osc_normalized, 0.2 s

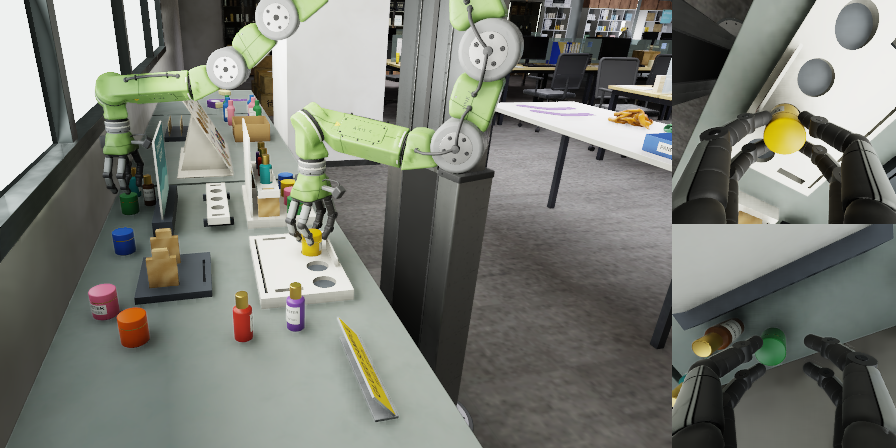R 564 -474 88, 0 0 -100, 59 81 0, 45, tips 18 -31 147, 18 30 147, -18 30 147, -18 -30 147. L 237 -2 67, 0 1 -100, 95 30 0, 28, tips 19 23 146, 18 -21 146, -18 -21 146, -18 23 146. Base. Camera 708 912 536, -46 -79 -39, -87 49 3

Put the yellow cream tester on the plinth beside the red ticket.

[0.000, 0.000, 0.000, 0.000, 0.000, 0.000, 0.28, 0.000, 0.000, 0.000, 0.000, 0.000, 0.000, 0.000, 0.000, 0.000, 0.000, 0.000, 0.000, 0.003, 0.000, -0.035, 0.000, 0.000, 0.000, 0.79, 0.000, 0.000, 0.000, 0.000, 0.000, 0.000, 0.000, 0.000, 0.000, 0.000, 0.000, 0.000, 0.000, 0.000, 0.000]
